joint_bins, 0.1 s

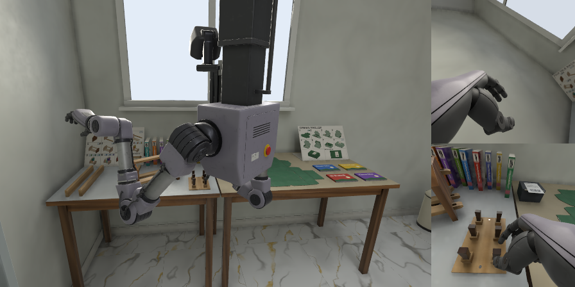R joints -13 -6 131 -18 -83 66, 391 -284 844, 32 35 -88, 48 -86 -17, 15, tips 15 25 125, 22 67 125, 5 44 74, -11 40 66, -27 38 60. L joints 31 13 132 6 -74 0, 577 315 1223, 79 11 -61, -62 12 -78, 42, tips 15 -18 124, 23 -75 126, 5 -75 125, -13 -76 122, -34 -76 110. Torso joints 419. Base. Camera -435 702 1438, 59 -76 -28, -78 -62 2

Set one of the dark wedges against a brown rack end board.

128 127 128 128 129 128 41 128 128 128 128 128 128 128 128 128 128 128 128 128 128 128 128 128 128 128 128 128 112 128 128 128 128 128 128 128 128 128 128 128 128 128 128 128 128 128 128 128
